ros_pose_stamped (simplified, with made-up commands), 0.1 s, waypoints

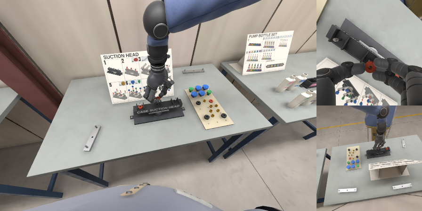R 565 79 128, 0 -1 -100, -80 59 -1, 15, tips 0 -19 158, 15 18 160, -15 17 160. Base. Camera 133 9 576, 65 10 -76, 16 -99 0
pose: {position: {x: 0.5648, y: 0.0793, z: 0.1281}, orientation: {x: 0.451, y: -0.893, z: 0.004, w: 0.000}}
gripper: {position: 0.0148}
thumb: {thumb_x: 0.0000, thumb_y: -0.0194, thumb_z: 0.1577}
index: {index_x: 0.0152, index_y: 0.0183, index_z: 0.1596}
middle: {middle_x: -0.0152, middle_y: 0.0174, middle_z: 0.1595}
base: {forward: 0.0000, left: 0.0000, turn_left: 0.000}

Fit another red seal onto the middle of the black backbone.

pose: {position: {x: 0.5647, y: 0.0778, z: 0.1239}, orientation: {x: 0.452, y: -0.892, z: 0.004, w: 0.001}}
gripper: {position: 0.0001}
thumb: {thumb_x: 0.0000, thumb_y: -0.0168, thumb_z: 0.1569}
index: {index_x: 0.0152, index_y: 0.0159, index_z: 0.1590}
middle: {middle_x: -0.0152, middle_y: 0.0173, middle_z: 0.1593}
